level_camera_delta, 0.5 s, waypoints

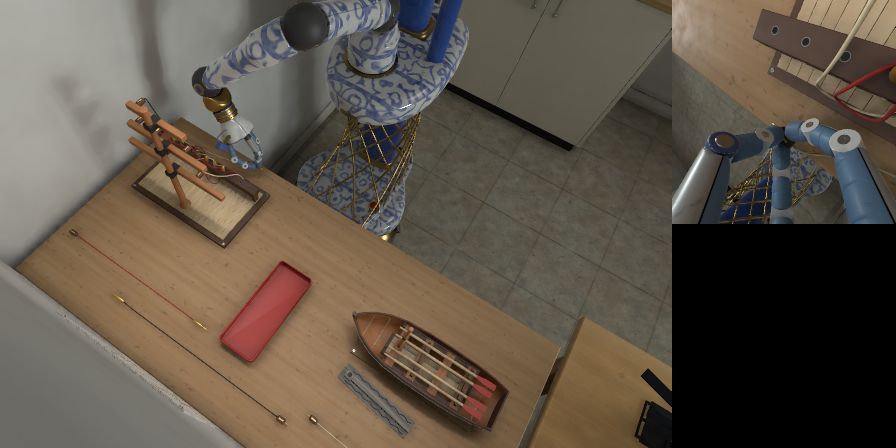R -163 1101 772, 44 82 -38, -62 58 53, 6, tips 0 -9 144, 12 3 144, -12 4 144. Base. Camera 1152, 5 88 47, 100 -6 0

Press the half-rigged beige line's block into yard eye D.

R484475515504516504494t500507496i482495490m518495490 B500500500
